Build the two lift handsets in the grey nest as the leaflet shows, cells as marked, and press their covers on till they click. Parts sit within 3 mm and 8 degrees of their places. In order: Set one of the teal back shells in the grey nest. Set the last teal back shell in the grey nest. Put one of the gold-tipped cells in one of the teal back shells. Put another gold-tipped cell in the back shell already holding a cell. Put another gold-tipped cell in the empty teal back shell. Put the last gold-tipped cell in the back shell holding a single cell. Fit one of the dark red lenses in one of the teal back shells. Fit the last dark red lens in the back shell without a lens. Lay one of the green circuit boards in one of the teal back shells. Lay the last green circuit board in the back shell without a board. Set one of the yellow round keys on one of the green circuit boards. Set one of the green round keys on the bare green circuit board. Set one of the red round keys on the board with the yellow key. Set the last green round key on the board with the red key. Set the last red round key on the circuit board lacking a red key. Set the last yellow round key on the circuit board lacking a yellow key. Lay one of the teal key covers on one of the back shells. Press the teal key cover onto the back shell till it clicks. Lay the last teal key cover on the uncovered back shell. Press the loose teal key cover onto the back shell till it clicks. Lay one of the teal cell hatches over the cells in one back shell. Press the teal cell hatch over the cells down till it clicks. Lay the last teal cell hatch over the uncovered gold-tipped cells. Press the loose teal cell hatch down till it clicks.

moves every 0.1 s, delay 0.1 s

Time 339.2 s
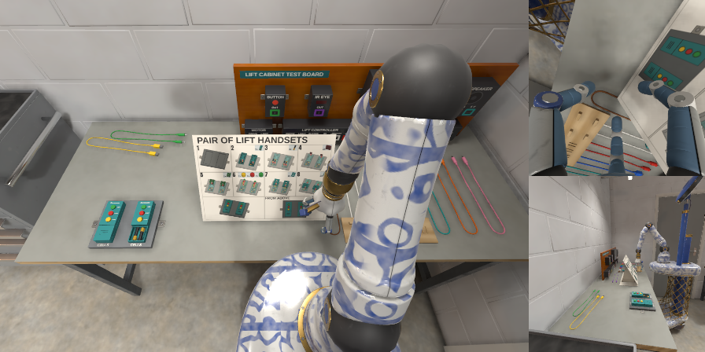C555 R551683338499600500501500600070t500456646i537521647m463521647e544544309

R553502486501499500500
R551502496501492500500
R546503511500484499500
R530504531500474499500
R514504547500466499500
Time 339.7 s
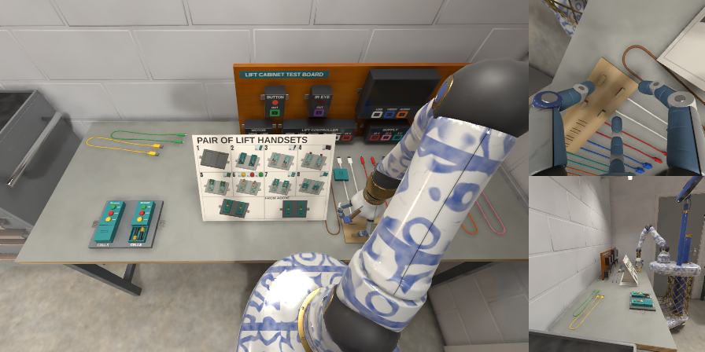C555 R578684338499600500484500599071t500456646i538522647m463522647e563547307

R504503554501461499500
R500502553501460500500
R498502552501459500500
R498502552501459500500
R499502554502460500500
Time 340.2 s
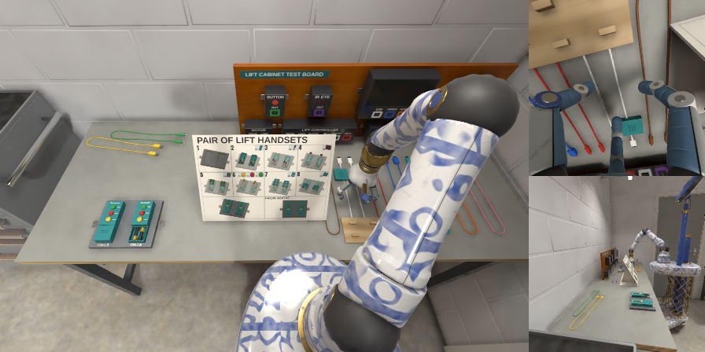C555 R580686365500600499422500563071t500456646i538522647m463522647e570558316

R499502555502462500500
R498503555501466499500
R497503550501473499500
R495503528501485500500
R493503504
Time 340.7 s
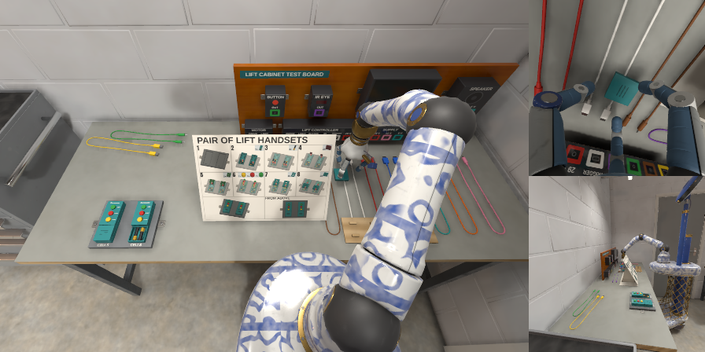C555 R579687392500600499400500508071t500456646i538522647m463522647e575575327

R494503491502499500500
R497504490
R499503494
hold
hold
